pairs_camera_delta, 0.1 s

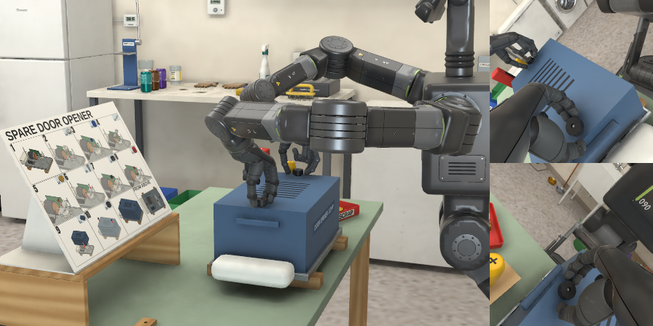R 137 17 1876, 0 98 22, 100 2 -7, 34, tips 15 22 124, 24 71 125, 6 71 125, -10 41 66, -21 39 59. L 36 81 1601, 0 98 22, -57 18 -80, 34, tips 15 -22 124, 24 -71 126, 6 -71 125, -10 -41 65, -21 -39 59. Base. Camera 630, 0 -98 -22

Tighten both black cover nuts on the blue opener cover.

R: position x=+0 y=+0 z=+0 rotation rx=+0.2 ry=-28.1 rz=-6.4 grip=+1 thumb thumb_x=+0 thumb_y=+0 thumb_z=+0 index index_x=+0 index_y=+0 index_z=+0 middle middle_x=+0 middle_y=+0 middle_z=+0 ring ring_x=+0 ring_y=+0 ring_z=+0 little little_x=+0 little_y=+0 little_z=+1 | L: position x=+1 y=-1 z=+0 rotation rx=+0.1 ry=-29.0 rz=-6.6 grip=-1 thumb thumb_x=+0 thumb_y=+0 thumb_z=+0 index index_x=+0 index_y=+0 index_z=+0 middle middle_x=+0 middle_y=+0 middle_z=+0 ring ring_x=+0 ring_y=+1 ring_z=+1 little little_x=+0 little_y=+0 little_z=+0 | base forward=+0 left=+0 turn_left=+0.0
